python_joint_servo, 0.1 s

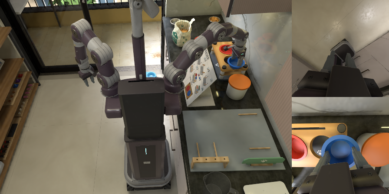R joints 60 45 11 66 -3 50 22, 311 -659 168, 3 -12 -99, -99 -17 -1, 71. L joints 45 4 41 119 1 15 -6, 236 365 112, 1 0 -100, 64 -77 1, 36. Torso joints 767. Base. Camera -881 -25 1260, 64 0 -77, -4 -100 -4
right.servo_j([1.052, 0.793, 0.200, 1.160, -0.055, 0.875, 0.380])
right.gripper.move(0.071)
left.servo_j([0.778, 0.068, 0.721, 2.085, 0.015, 0.265, -0.100])
left.gripper.move(0.036)
torso.move(0.767)
base.move(0.000, 0.000, 0.000)

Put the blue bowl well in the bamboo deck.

right.servo_j([1.048, 0.799, 0.198, 1.154, -0.058, 0.879, 0.385])
right.gripper.move(0.078)
left.servo_j([0.772, 0.073, 0.720, 2.079, 0.009, 0.268, -0.088])
base.move(0.036, 0.000, -0.002)
